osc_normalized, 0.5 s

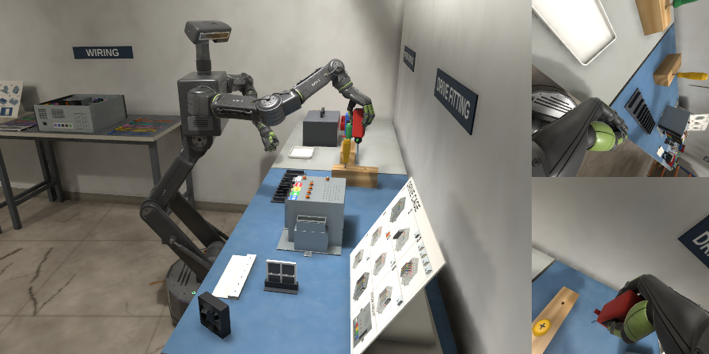R 656 -248 297, 0 0 -100, 95 -32 0, 36, tips 16 20 125, 22 70 126, 4 70 126, -13 67 121, -28 65 109. L 307 96 111, -1 -100 4, -53 4 85, 0, tips 15 -44 124, 21 -54 126, 4 -51 125, -13 -51 121, -28 -53 109. Base. Camera 372 -1775 676, -5 93 -37, 100 4 -3

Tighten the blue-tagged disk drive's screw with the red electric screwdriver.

[-0.346, -0.615, 0.172, 0.004, -0.007, -0.155, 0.56, 0.000, 0.000, 0.000, 0.000, 0.000, 0.000, 0.000, 0.000, 0.000, 0.000, 0.000, 0.000, 0.000, 0.000, 0.000, 0.000, -0.002, 0.000, 0.000, 0.000, 0.000, 1.00, 0.000, 0.000, 0.000, 0.000, 0.000, 0.000, 0.000, 0.000, 0.000, 0.000, 0.000, 0.000, 0.000, 0.000, 0.000, 0.000, 0.000, 0.000]
